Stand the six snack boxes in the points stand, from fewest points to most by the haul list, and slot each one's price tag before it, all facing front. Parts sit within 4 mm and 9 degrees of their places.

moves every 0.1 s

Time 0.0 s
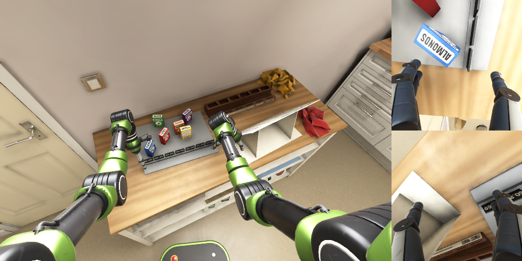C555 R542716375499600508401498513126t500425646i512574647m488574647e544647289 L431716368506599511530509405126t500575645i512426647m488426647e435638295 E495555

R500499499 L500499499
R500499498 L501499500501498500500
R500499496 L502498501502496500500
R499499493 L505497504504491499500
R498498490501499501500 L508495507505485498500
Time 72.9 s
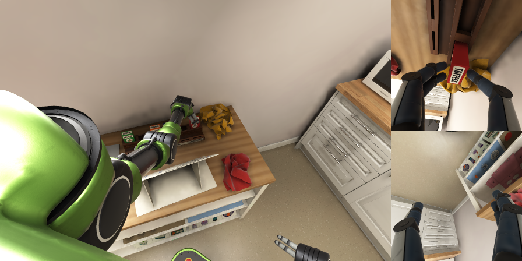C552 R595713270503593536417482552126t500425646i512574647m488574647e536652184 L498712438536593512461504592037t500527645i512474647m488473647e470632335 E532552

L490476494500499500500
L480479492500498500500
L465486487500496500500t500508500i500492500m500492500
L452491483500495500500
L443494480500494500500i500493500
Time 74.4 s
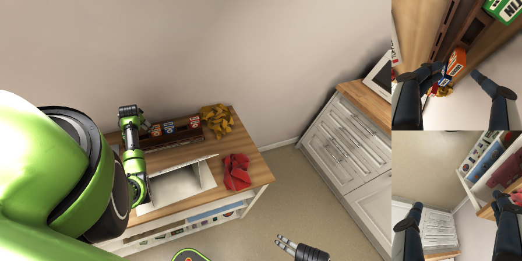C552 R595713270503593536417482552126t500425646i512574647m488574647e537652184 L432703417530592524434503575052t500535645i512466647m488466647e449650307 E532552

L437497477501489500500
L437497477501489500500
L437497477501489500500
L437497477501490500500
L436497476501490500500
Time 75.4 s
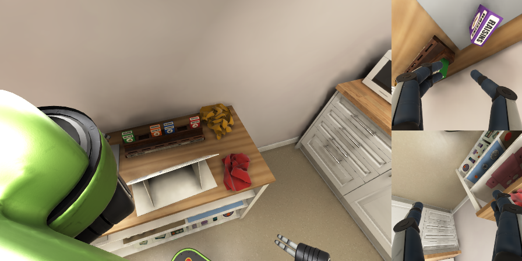C552 R595713270503593536417482552126t500425646i512574647m488574647e537652184 L376702399524591534415503552052t500535645i512466647m488466647e433648304 E532552

L452511482501494500500
L466514487
L480514492500498500500
L492511495
L498506498
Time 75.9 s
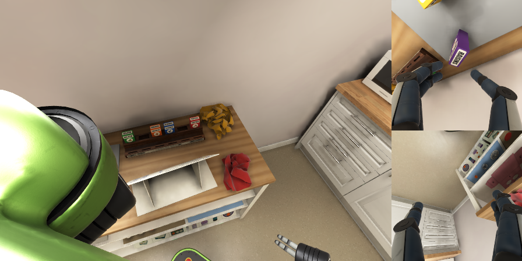C552 R595713270503593536417482552126t500425646i512574647m488574647e537652184 L362707394523590536412504548052t500535645i512466647m488466647e425644305 E532552

hold
hold
hold
hold
L501501500
L501505500
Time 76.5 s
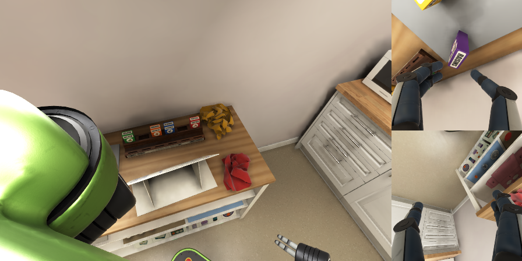C552 R595713270503593536417482552126t500425646i512574647m488574647e537652184 L362708394523591536412503548052t500535645i512466647m488466647e425644305 E532552

L502513501
L502520500
L502525500
L501525499t500497500i500503500m500503500
L500520499t500496500
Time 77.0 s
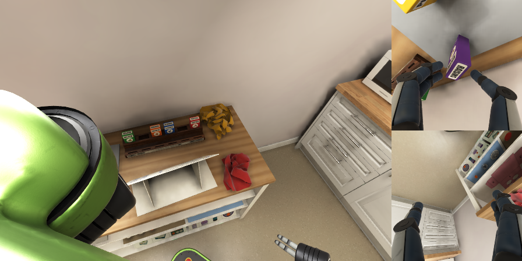C552 R595713270503593536417482552126t500425646i512574647m488574647e537652184 L362718394523591536412504548050t500534645i512467647m488467647e424643307 E532552

L500513499t500497500m500503500
Lt500495499i500505499m500504499
L501502498t500500501i500501500m500501500
Lt500501500
Lt500497500i500504500m500503500
L500499499t500495500i500505500m500505500
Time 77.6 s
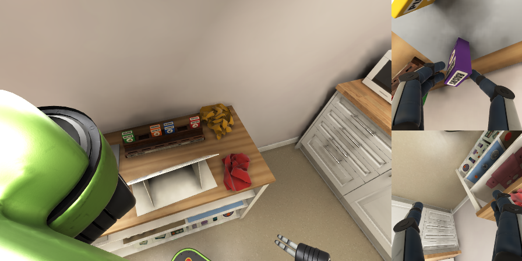C552 R595713270503593536417482552126t500425646i512574647m488574647e537652184 L362721394523591536412503548042t500530645i512471647m488470646e423642308 E532552

Li500505500
Lt500495500i500505500m500505500
Lt500495500i500505500m500505500
Lt500495500i500505500m500505500
Lt500495500i500505500m500505500
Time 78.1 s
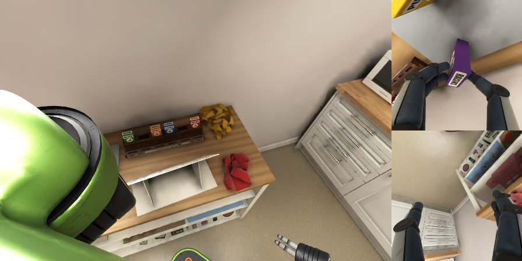C552 R595713270503593536417482552126t500425646i512574647m488574647e537652184 L362721395523591536412503548028t500523646i512479647m488476647e423642308 E532552

Lt500501500i500505500m500499500
Lt500501500i500505500m500499500
Lt500499500i500501500m500501500
Lt500491498i500503499m500506499
Lt500485495i500507497m500511497
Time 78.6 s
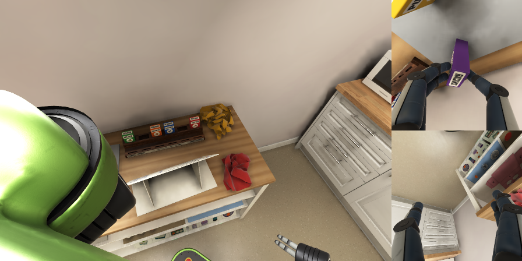C552 R595713270503593536417482552126t500425646i512574647m488574647e537652184 L362721394523591536412503548025t500521646i512481647m488478647e423642308 E532552

Lt500483494i500511496m500513496
Lt500486494i500512495
Lt500486495i500513495m500513496
hold
hold
L501494499
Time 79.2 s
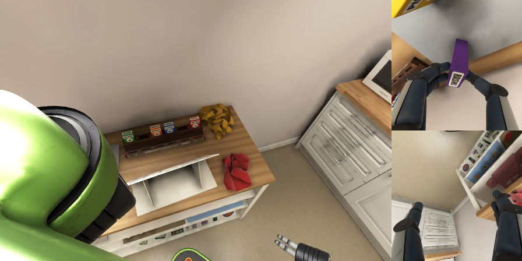C552 R595713270503593536417482552126t500425646i512574647m488574647e537652184 L362721394523591536412503548023t500520645i512481647m488478647e423642308 E532552

L501488499
L502476499
L505466500500502500500
L513455501500503500500
L521449503500505501500
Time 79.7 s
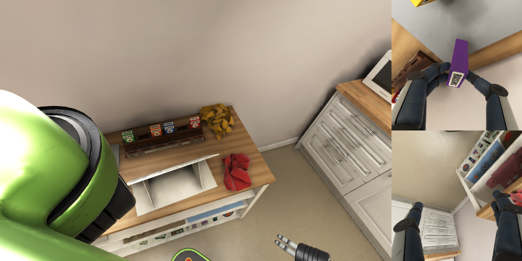C552 R595713270503593536417483552126t500425646i512574647m488574647e537652184 L364710395523591535413503549023t500520645i512481647m488478647e426645305 E532552

L533450505499506500500
L542453508499507500500
L551460511499507500500
L556467512499508500500
L559474513499509500500
